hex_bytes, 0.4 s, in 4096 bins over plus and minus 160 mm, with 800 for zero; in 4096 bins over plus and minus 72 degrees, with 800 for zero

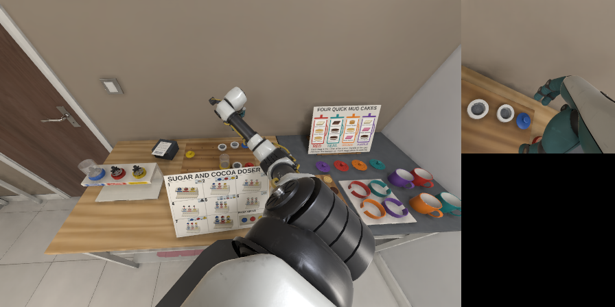R 18 498 687, 0 100 0, 12 0 99, 70, tips 15 4 124, 24 89 125, 6 89 125, -10 40 66, -21 39 60. Base. Head -49 47. Camera 757, 0 73 68, 100 0 0

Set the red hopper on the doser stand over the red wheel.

485935AAD7F9808747445800800800800800800800800800800800800800800800800800800800800
